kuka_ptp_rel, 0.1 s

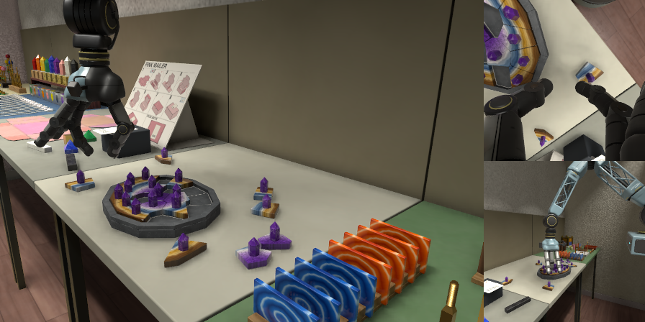R joints 2 42 22 117 -28 26 -89, 600 167 956, -3 3 -100, -63 77 4, 34, tips 0 -30 175, 30 121 160, 0 28 178, -30 124 157. Torso joints 647. Base. Camera 279 -646 1171, 65 70 -29, 74 -68 1

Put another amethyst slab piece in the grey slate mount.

PTP_REL {A1 -0.80, A2 1.10, A3 0.60, A4 -0.06, A5 -1.55, A6 -0.56, A7 -1.52}
GRIP(34.7)
